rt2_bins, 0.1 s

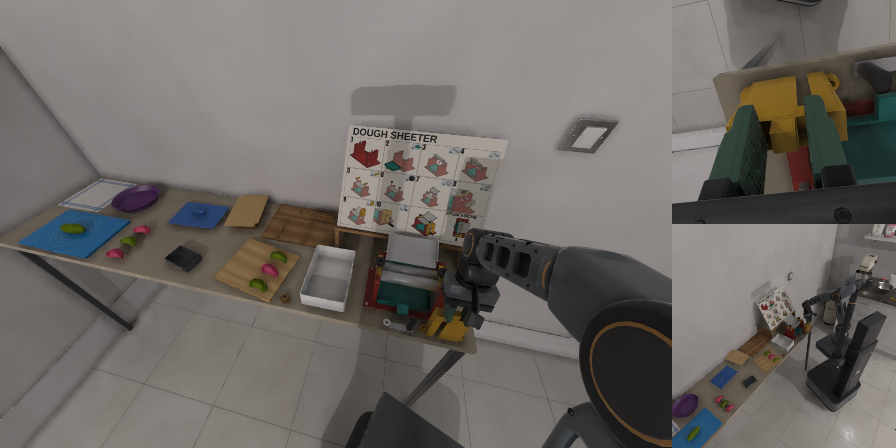R 380 121 127, -24 -8 -97, -34 94 1, 29. Base. Head 33 44. Camera 9 212 669, 60 39 -69, 55 -84 0

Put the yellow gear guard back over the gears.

0 128 128 128 128 128 128 252 128 128 128 128 128
